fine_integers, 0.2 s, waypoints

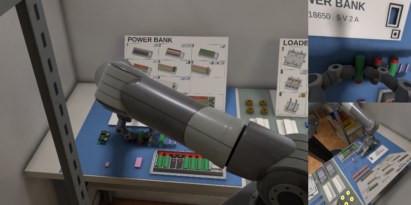R 702 -82 12, -12 -13 -98, -69 -70 18, 17, tips 0 -22 158, 30 125 157, 0 19 161, -30 125 157. Base. Camera -150 449 860, 67 -47 -57, -60 -79 -5
70208,-8197,1188,27558,-11228,-999,1741,0,-2179,15822,3034,12486,15666,0,1892,16070,-3034,12451,15703,0,0,0

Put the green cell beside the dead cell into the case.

70214,-8207,1216,27560,-11227,-981,600,0,-1679,15822,3034,12423,15642,0,1292,16070,-3034,12478,15678,-56,0,0
